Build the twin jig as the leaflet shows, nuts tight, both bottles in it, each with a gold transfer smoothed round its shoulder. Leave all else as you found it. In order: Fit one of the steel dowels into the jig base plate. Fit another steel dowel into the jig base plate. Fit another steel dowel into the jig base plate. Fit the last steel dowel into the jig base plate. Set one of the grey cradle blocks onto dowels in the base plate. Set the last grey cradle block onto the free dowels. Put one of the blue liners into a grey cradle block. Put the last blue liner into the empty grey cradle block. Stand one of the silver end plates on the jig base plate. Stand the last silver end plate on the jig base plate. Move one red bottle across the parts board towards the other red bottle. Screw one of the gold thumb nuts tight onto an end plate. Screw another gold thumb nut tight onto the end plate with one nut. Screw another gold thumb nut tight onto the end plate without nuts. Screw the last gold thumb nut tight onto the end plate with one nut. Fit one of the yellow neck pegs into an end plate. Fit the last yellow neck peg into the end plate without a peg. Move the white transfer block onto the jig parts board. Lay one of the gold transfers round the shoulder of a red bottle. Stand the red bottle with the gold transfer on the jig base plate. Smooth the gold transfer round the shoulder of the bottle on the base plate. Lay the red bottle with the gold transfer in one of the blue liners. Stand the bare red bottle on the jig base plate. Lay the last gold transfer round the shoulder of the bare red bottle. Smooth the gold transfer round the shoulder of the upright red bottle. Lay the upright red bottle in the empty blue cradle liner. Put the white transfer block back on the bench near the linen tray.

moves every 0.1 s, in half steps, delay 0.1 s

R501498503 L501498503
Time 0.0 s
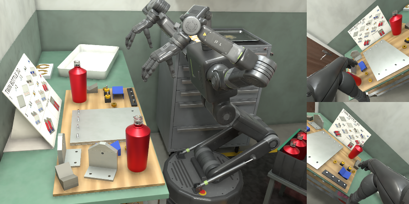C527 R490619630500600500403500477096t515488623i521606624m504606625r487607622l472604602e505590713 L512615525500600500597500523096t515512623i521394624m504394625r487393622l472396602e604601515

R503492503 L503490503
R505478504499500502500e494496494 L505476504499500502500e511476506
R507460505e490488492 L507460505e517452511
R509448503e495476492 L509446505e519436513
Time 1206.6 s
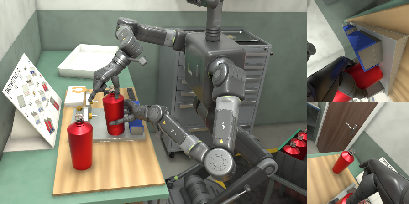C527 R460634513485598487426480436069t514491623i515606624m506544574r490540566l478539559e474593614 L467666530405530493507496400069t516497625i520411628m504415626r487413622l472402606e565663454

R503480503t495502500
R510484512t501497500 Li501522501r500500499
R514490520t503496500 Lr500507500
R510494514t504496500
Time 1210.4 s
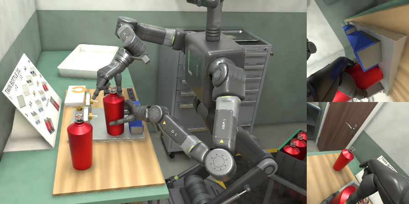C527 R463634518485598487426480436074t517486622i515606624m506544574r490540566l478539559e474593618 L467667530405530493507497400072t514498625i521406628m504415626r487410622l473401605e565663454

Rt495505501 Lt500448491i499529500m501519495r500505500
Lr500496500
Rt495505501
R501498504
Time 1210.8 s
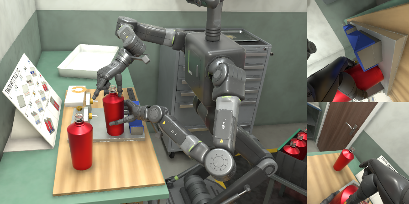C527 R463634517485598487426480436074t516486623i515606624m506544574r490540566l478539559e474593618 L467667530405530493507497400073t514499625i522408628m504416626r487412622l473402606e565663454

R501490503t495505501 Lt501447491i498527500r500506500
R501482503
R501478503 Lt502447491r500503500l498501500
R503484503t502499500 Lr500495500
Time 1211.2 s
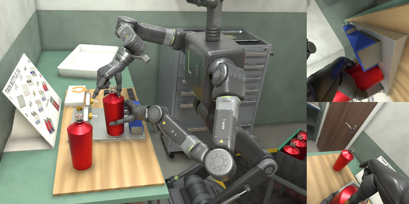C527 R463632517484598487426480436069t512491623i515606624m506544574r490540566l478539559e474592618 L467667530405530493507497400073t514500625i521408628m504416626r487415622l473402606e565663454

Rt503497500
hold
Li499527500m501517495r500507500l499501500
hold
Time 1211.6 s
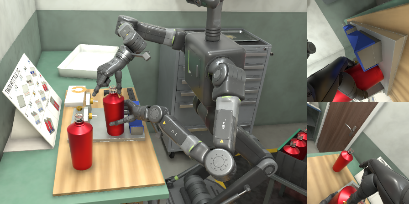C527 R463631518484598487426479436072t514488623i515606624m506544574r490540566l478539559e474592618 L467666530405530493507497400072t515500625i521408628m504417626r487410622l472403606e565663454

R503492503
R504484501 Lt501446491i499527500r500495500
R506470500
R506454500e506470496
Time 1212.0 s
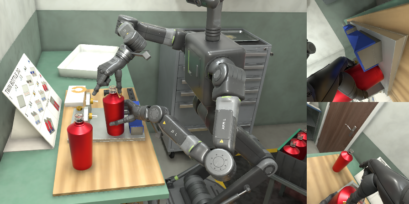C527 R463629517484598487426479436072t514488623i515606624m506544574r490540566l478539559e474590618 L467666530405530493507497400072t516500625i521408628m504417626r487413622l472404606e565663454

R498448506 Li499527500r500506499
R482456515
R466474524 Li499527500r500501500
R454488528 Li499527500r500495500
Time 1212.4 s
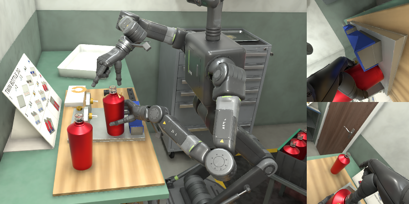C527 R461620519484598487426479436072t514488623i515606624m506544574r490540566l478539559e475586621 L467666530405530493507497400072t516500625i521408628m504417626r487415621l472404606e565662454

R449496528
R454498526
R467498520 Li499527500r500504500
R485498512 Li499527500r500506500
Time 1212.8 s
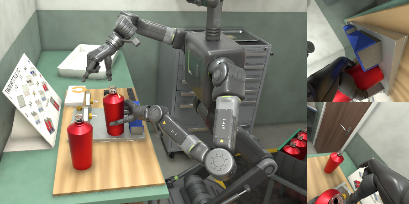C527 R451620524484598487426480436072t514488623i515606624m506544574r490540566l478539559e474588626 L467666530405530493507497400072t516500625i521408628m504417626r487411621l472404606e565662454

R498496506 Li499527500r500502500l499499500
Li499527500r500496500
hold
Li499527500l500498499
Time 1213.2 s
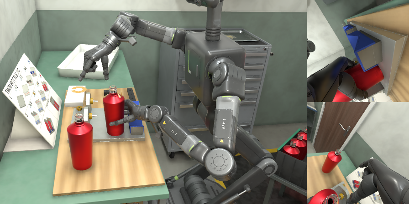C527 R450619525484598487426479436072t514488623i515606624m506544574r490540566l478539559e474589626 L467667530405530493507497400072t515500625i521408628m504417626r487412622l472402606e565662454

Lr500504500l500497499
Lr500506500
Li498527500r500502500
Li498527500r500496500
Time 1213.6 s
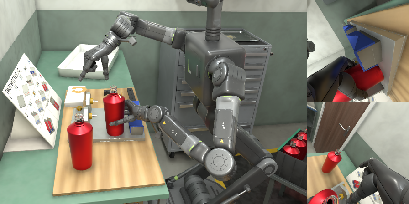C527 R450619525484598487426479436072t514488623i515606624m506544574r490540566l478539559e474589626 L467667530405530493507497400072t515500625i522408628m505417626r487414622l472400605e565662454

hold
R501498503
Lt502446491i498527500m500517495r500504500
Li498527500r500507500
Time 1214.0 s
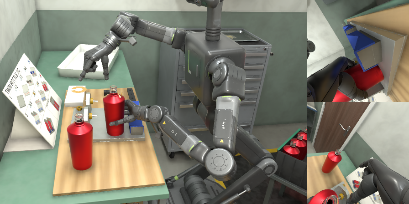C527 R450619525484598487426479436072t514488623i515606624m506544574r490540566l478539559e474589626 L467667530405530493507497400072t515500625i522408628m505416626r487411622l472400605e565662454

Lt503446491i498527500r500503500
Li498527500r500496500
hold
hold
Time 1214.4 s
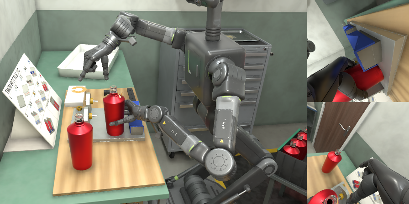C527 R450620525484598487426479436072t514488623i515606624m506544574r490540566l478539559e474589626 L467667530405530493507497400072t515500625i521408628m504417626r487412622l472400605e565662454

Lr500504500
Lr500507500
Lr500502500
Lr500496500
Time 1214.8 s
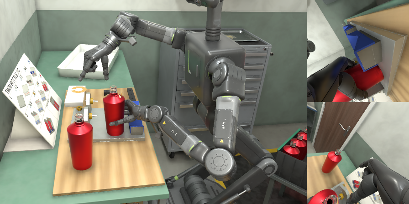C527 R450620525484598487426479436072t514488623i515606624m506544574r490540566l478539559e474589626 L467667530405530493507497400072t515500625i521408628m504417626r487415622l472400605e565662454

hold
hold
Lr500504500
Lr500506500
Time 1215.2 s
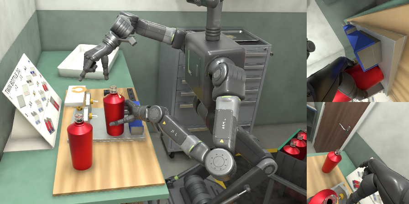C527 R450620525484598487426479436072t514488623i515606624m506544574r490540566l478539559e474589626 L467667530405530493507497400072t515500625i521408628m504417626r487411622l472400605e565662454

Lr500502500
Li498527500r500496500
hold
hold
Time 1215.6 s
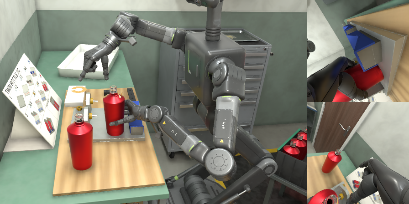C527 R450620525484598487426479436072t514488623i515606624m506544574r490540566l478539559e474589626 L467667530405530493507497400072t515500625i521408628m504417626r487412622l472400605e565662454

Lr500504500
Lr501507500
Lr500503500
Lr500496500
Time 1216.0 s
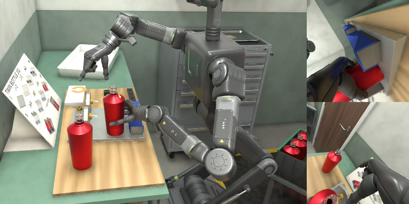C527 R450620525484598487426479436072t514488623i515606624m506544574r490540566l478539559e474589626 L467667530405530493507497400072t515500625i521408628m504417626r488415622l472400605e565662454

hold
hold
Lr500503500
Lr500507500
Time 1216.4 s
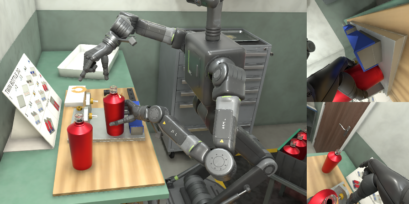C527 R450620525484598487426479436072t514488623i515606624m506544574r490540566l478539559e474589626 L467667530405530493507497400072t515500625i521408628m504417626r487412622l472400605e565662454

Lr500503500
R513498500 Lr500496500l499500500
R534498495e504488495
R552498491
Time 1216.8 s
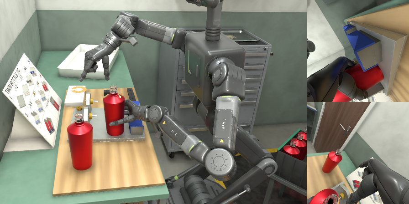C527 R452620524484598487426479436072t514488623i515606624m506544574r490540566l478539559e475588625 L467667530405530493507497400072t515500625i521408628m504417626r487411622l472401605e565662454

R559498490 Li499527500r500505500
R554502492 Li499527500r500508500
R547512494 Li499527500r500502500
R532522495 Lr500495500
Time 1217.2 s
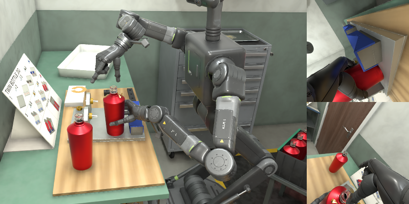C527 R464621522484598487426479436072t514488623i515606624m506544574r490540566l478539559e475586622 L467667530405530493507497400072t516500625i521408628m504417626r487415622l472401605e565662454

R513530498 Ll501500500
R501532503
R499530504 Li498527500r500507500
R499524502 Li498527500l499499500
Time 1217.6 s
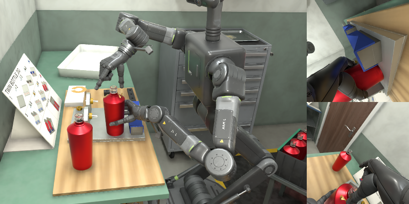C527 R465628521484598487426479436072t514488623i515606624m506544574r490540566l478539559e474590622 L467667530405530493507497400072t516500625i521408628m504417626r487412622l473401605e565662454

R501520503 Lr500501500
R501516503e499502502 Lr500495500
R501516503
R501510503
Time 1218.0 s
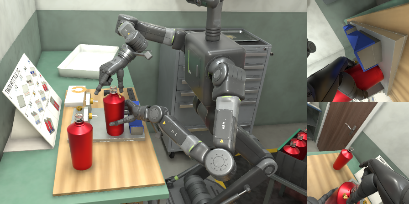C527 R465632521484598487426479436072t514488623i515606624m506544574r490540566l478539559e474591622 L467667530405530493507497400072t516500625i521408628m504417626r487411622l472401605e565662454

R501506503 Li499527500r500507500
hold
Lr500501500
Lr500494500
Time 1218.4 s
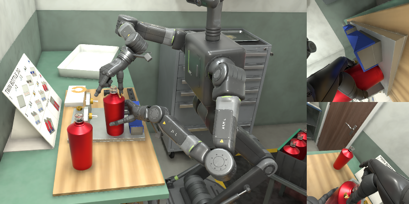C527 R464633521484598487426479436072t514488623i515606624m506544574r490540566l478539559e474592622 L467667530405530493507497400072t516500625i521408628m504417626r487415622l472401605e565662454

R502500501
R503506499 Lr500498500
R504508495 Li498527500r501507499
R503506492
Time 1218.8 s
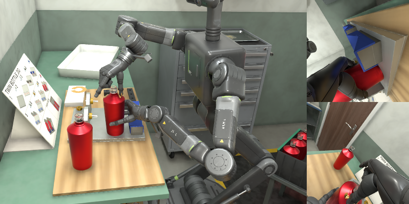C527 R465634520484598487426479436072t514488623i515606624m506544574r490540566l478539559e474592621 L467667530405530493507497400072t516500625i521408628m504417626r488412622l472401605e565662454

R503504492 Lr500500499
R503504492t501500500 Li499527500r499495500
R501502492
R499502491
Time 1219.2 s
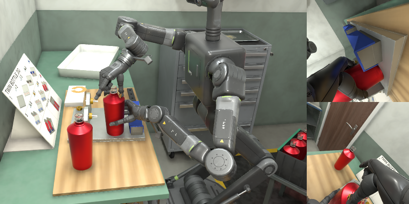C527 R465635518484598487426480436075t515485622i515606624m506544574r490540566l478539559e474593618 L467667530405530493507497400072t516500625i521408628m504417626r487411621l472401605e565662454

R499502491t501504501 Lt501446491r501504500
R498502493t501505502 Lr501506500
R496500492t501507502 Lr500502500
R494498494t499507502 Lr500496500
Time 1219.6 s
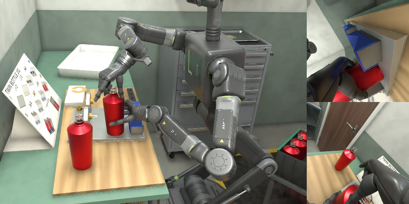C527 R464636516485598487426480436075t517485622i515606624m506544574r490540566l478539559e474594616 L467667530405530493507497400072t515500625i521408628m504417626r488414621l472401605e565662454

R496498494t498506502
R495498496t498505501
R495498496t498505501 Lr500505500
R495498496t497504500 Lr500507500
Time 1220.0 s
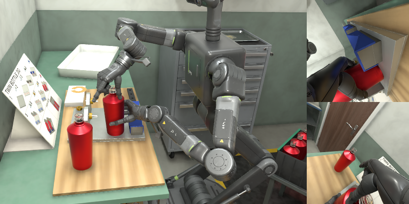C527 R463636514485598487426480436072t517488622i515606624m506544574r490540566l478539559e474594615 L467667530405530493507497400072t515500625i521408628m504417626r488411621l472401605e565662454

R495500496t497501500 Lr500502500
R493498495t497497499 Lr500496500
R492498497t497496499
R494498498
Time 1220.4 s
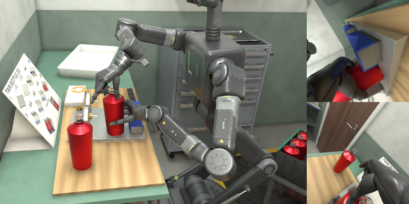C527 R462636513485598487426480436075t515485621i515606624m506544574r490540566l478539559e474594614 L467667530405530493507497400072t515500625i521408628m504417626r488411621l472401605e565662454

R494498498 Lr500503500
R494500498 Lr500505500
R494500500 Lt503446491r500502500
R494500500 Lr500497500
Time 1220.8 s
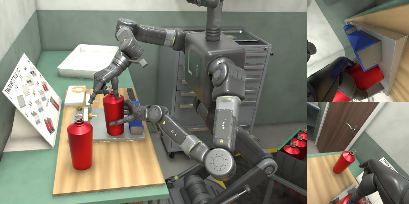C527 R460636512485598487426480436079t515481619i515606624m506544574r490540566l478539559e474594613 L467667530405530493507497400072t515500625i521408628m504416626r488414621l472401605e565662454

R494500500t497503501
R494502500
R496502501 Li498527500r500502500
Lr500505500
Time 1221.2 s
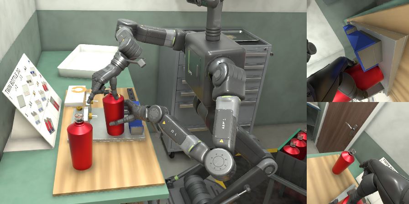C527 R459636511485598487426480436080t515480619i515606624m506544574r490540566l478539559e474595613 L467666530405530493507497400072t515500625i521408628m504416626r488411621l472401605e565662454

Lr500503500
Rt496504501 Li499527500r500497500
hold
hold
Lr500503500
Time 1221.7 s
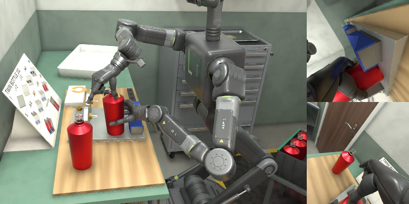C527 R459636511485598487426480436079t515481619i515606624m506544574r490540566l478539559e474595613 L467667530405530493507497400072t515500625i521408628m504416626r488411621l472401605e565662454

Rt496504502 Lr500506500
R501498503 Lr500503500
R499492502 Lr500497500
R500488500t496503501
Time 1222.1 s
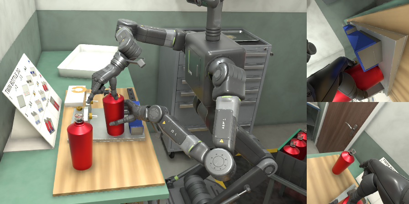C527 R459635511485598487426480436077t514483620i515606624m506544574r490540566l478539559e474595613 L467667530405530493507497400072t515500625i521408628m504416626r488413621l472401605e565662454

R502484501
R504484499t500502501 Lt504446491i498527500r500502500
R504490501t503503502 Lr500504500
Rt504503503 Lr500502500
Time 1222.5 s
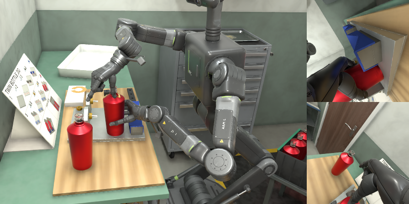C527 R459633511484598487426480436074t512486621i515606624m506544574r490540566l478539559e474594612 L467667530405530493507497400072t516500625i520408628m504417626r488413621l472401605e565662454

Li499527500r500497500
hold
hold
R504488501 Lt502446491r500504500
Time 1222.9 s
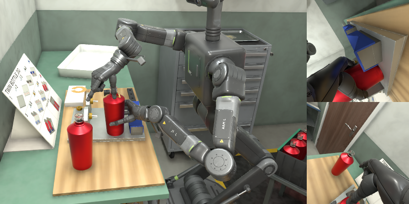C527 R459633511484598487426479436072t515488623i515606624m506544574r490540566l478539559e474594613 L467667530405530493507497400072t516500625i521408628m504417626r488411621l472401605e565663454

R504476499e505482493 Lr500507500
R503462499e506476496 Lr500502500
R503454499e507472498 Lr500496500
R501446503e507474498
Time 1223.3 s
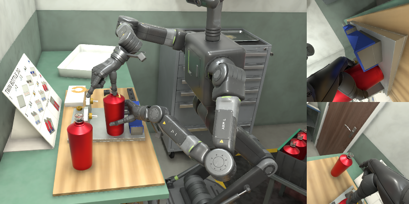C527 R459627510484598487426479436072t515488623i515606624m506544574r490540566l478539559e475589612 L467667530405530493507497400072t516500625i521408628m504417626r488413622l472401605e565663454

R498450510e506478506
R486466527 Lr500503500
R474484542 Lr500506500l500499500
R470492549 Lr500503500
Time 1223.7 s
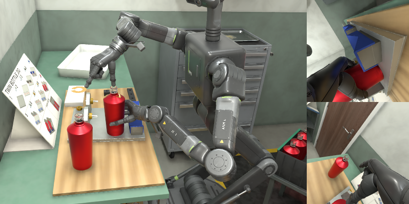C527 R456620515484598487426479436072t515488623i515606624m506544574r490540566l478539559e475587616 L467667530405530493507497400072t516500625i521408628m504417626r488414622l472401605e565663454

R472498547 Lr500496500
R475500544 Ll500501500
R480498537
R489498524 Lt501446491r500505500l500499500
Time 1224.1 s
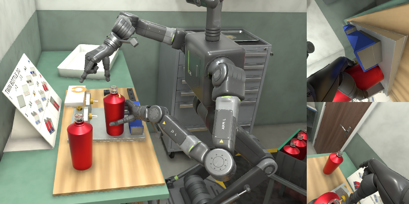C527 R450620523484598487426479436072t515488623i515606624m506544574r490540566l478539559e474588625 L467667530405530493507497400072t516500625i521408628m504417626r488410622l472402605e565663454

Lr500508500l500507503
Lr500503500
Li498527500r500495500l500499500
Lm501518494r500495500l500501501
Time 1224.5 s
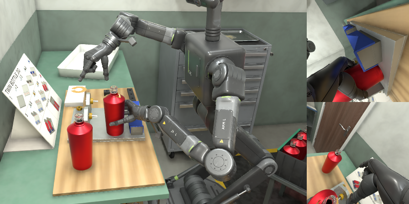C527 R450620524484598487426479436072t515488623i515606624m506544574r490540566l478539559e474589626 L467667530405530493507497400072t516500625i521408628m504417626r488414622l472405607e565663454

R501496503
Lr500506500l500501500
R510498497 Lm501517495r500508500l500501501
R524498485 Li499527500r500502500l501500500
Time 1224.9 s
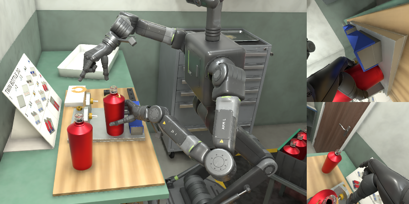C527 R450620524484598487426479436072t515488623i515606624m506544574r490540566l478539559e474589625 L467667530405530493507497400072t516500625i520408628m504417626r488415622l472405607e565663454

R539498476 Li499527500r500495500l500503501
R544496471e505486470
R544498471e505486468 Ll500499500
R544500473e506488466 Lr500506500l500500501
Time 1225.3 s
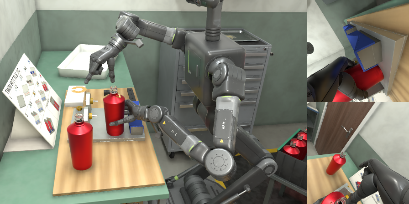C527 R458619518484598487426479436072t515488623i515606624m506544574r490540566l478539559e475586619 L467666530405530493507497400072t516500625i521408628m504417626r488411622l472406607e565662454

R537508479
R524518487 Lr500502500l500501500
R510528495 Lr500495500l500503501
R502530501
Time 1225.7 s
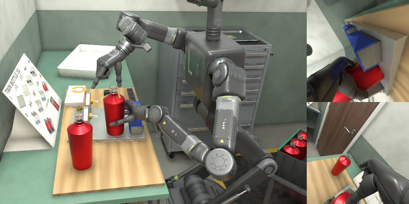C527 R463624514484598487426479436072t515488623i515606624m506544574r490540566l478539559e475587615 L467666530405530493507497400072t517500625i520408628m504417626r487414622l472405607e565662454

R499528504
R499522504 Lt499445491r500506500l501503501
R501518504
R501516504 Lt498445491r500502500l501503501
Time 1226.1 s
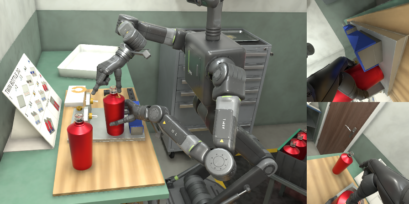C527 R463629514484598487426479436072t515488623i515606624m506544574r490540566l478539559e474590615 L467666530405530493507497400072t517500625i520408628m504417626r488415622l472405607e565662454

R501514504 Lr500495500
R501514503
R501510503
Lt497445491r500505500
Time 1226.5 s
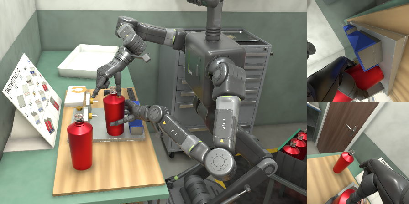C527 R463632515484598487426479436072t515488623i515606624m506544574r490540566l478539559e474592616 L467666530405530493507497400072t517500625i520408628m504417626r487411622l472405607e565662454

Lr500507500
Lr500502500
Lt497445491r500495500
R501500503
